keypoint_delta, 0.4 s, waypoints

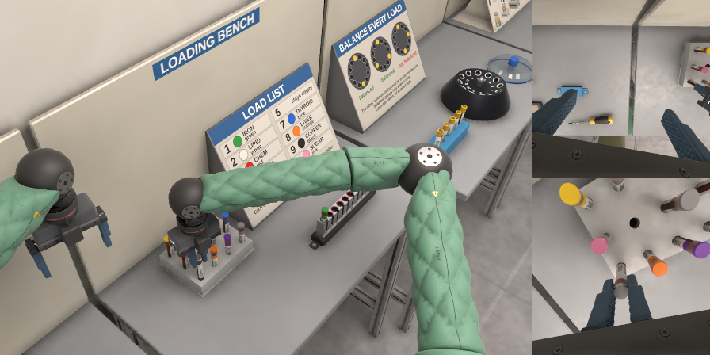R -158 1028 778, 0 100 0, 80 0 60, 17. L -355 814 626, 0 100 0, 80 0 60, 110. Camera 1142, 0 70 72, 100 0 0

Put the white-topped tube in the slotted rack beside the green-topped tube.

R508417503506500508495500492 L500500499
